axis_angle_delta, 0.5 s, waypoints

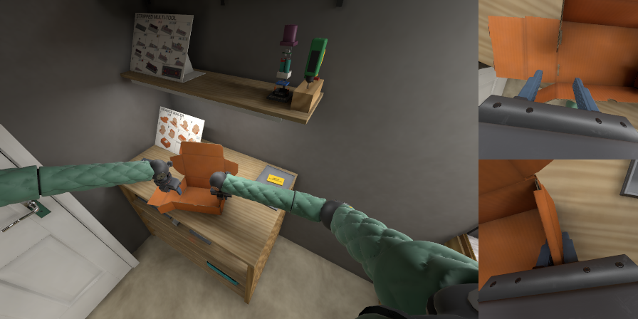R 767 -27 24, 25 -8 -96, -32 -95 0, 16. L 784 227 109, 21 -8 -97, -44 -90 -2, 57. Base. Camera 149 -11 851, 74 -12 -66, -16 -99 0

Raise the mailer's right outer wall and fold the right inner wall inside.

right position: 0.0 -0.1 -1.1; rotation: -0.76 -0.64 0.12 0.3; gripper: 1.5
left position: -9.5 1.8 0.0; rotation: 0.26 0.38 -0.89 22.1; gripper: 10.0
base: 0.0 0.0 0.0
